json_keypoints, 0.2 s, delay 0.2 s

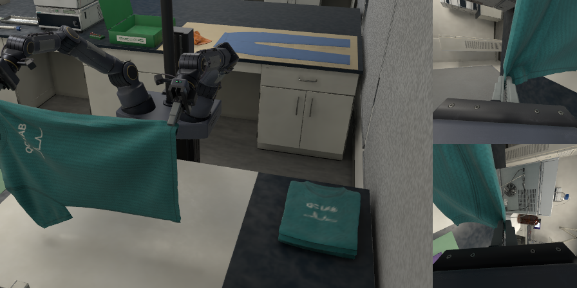R 779 -301 520, 89 0 -46, 46 0 89, 3. L 778 315 520, 89 0 -46, -46 0 -89, 3. Base. Camera 1791 718 1128, -82 -22 -53, -26 97 0
{"right": {"points": [672.7, -301.5, 575.3, 773.7, -301.4, 509.5, 784.5, -301.4, 530.3]}, "left": {"points": [671.9, 315.5, 575.2, 772.9, 315.5, 509.4, 783.7, 315.4, 529.9]}, "base": [0.0, 0.0, 0.000]}

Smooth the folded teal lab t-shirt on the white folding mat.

{"right": {"points": [687.7, -300.5, 589.7, 791.7, -301.3, 528.8, 801.1, -301.3, 548.9]}, "left": {"points": [687.1, 316.0, 589.0, 791.2, 315.8, 528.4, 800.1, 315.7, 547.2]}, "base": [0.1, -0.1, 0.000]}
